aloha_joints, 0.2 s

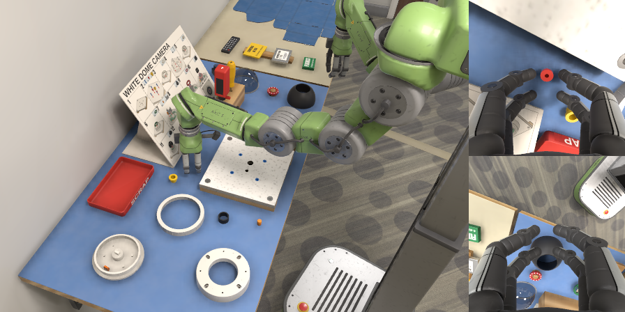R joints 31 -13 47 83 110 159 -50, 404 -387 130, 0 1 -100, -64 77 1, 17, tips 18 -17 147, 18 17 146, -18 16 146, -18 -16 146. L joints 1 22 30 34 33 -104 -18, 602 204 21, 0 0 -100, -64 77 0, 30, tips 18 23 147, 18 -23 147, -18 -23 147, -18 23 146. Torso joints 826. Base. Camera -27 900 1042, 38 -57 -72, -82 -57 2
[0.012, 0.391, 0.516, 0.595, 0.569, -1.816, -0.316, 0.24, 0.018, 0.023, 0.147, 0.018, -0.023, 0.147, -0.018, -0.023, 0.147, -0.018, 0.023, 0.146, 0.536, -0.230, 0.814, 1.453, 1.927, 2.782, -0.875, 0.14, 0.018, -0.017, 0.147, 0.018, 0.017, 0.146, -0.018, 0.016, 0.146, -0.018, -0.016, 0.146, 0.826, 0.000, 0.000, 0.000]

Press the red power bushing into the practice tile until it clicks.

[0.012, 0.391, 0.516, 0.595, 0.569, -1.815, -0.316, 0.24, 0.018, 0.024, 0.147, 0.018, -0.023, 0.147, -0.018, -0.023, 0.147, -0.018, 0.023, 0.146, 0.535, -0.229, 0.813, 1.452, 1.927, 2.781, -0.875, 0.14, 0.018, -0.017, 0.147, 0.018, 0.017, 0.146, -0.018, 0.016, 0.146, -0.018, -0.016, 0.146, 0.826, 0.000, 0.000, 0.000]
